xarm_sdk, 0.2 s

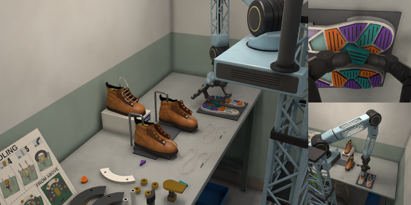R 397 -301 56, 5 0 -100, 99 9 5, 28, tips 0 -28 158, 30 118 163, 0 23 160, -30 112 166. Camera -323 1329 945, 51 -74 -45, -83 -55 -3
arm.set_servo_cartesian([397.1, -300.5, 55.9, 177.0, 0.4, 94.9])
arm.set_gripper_position(155)
arm.move_thumb(0.0, -28.0, 158.1)
arm.move_index(30.3, 117.6, 163.3)
arm.move_middle(0.0, 23.1, 160.2)
arm.move_ring(-30.3, 112.0, 166.4)

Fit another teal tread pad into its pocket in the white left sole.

arm.set_servo_cartesian([372.2, -304.6, 55.7, 177.0, 0.4, 70.9])
arm.set_gripper_position(71)
arm.move_thumb(0.0, -26.0, 157.1)
arm.move_index(30.3, 116.9, 163.8)
arm.move_middle(0.0, 19.9, 158.6)
arm.move_ring(-30.3, 111.8, 166.9)
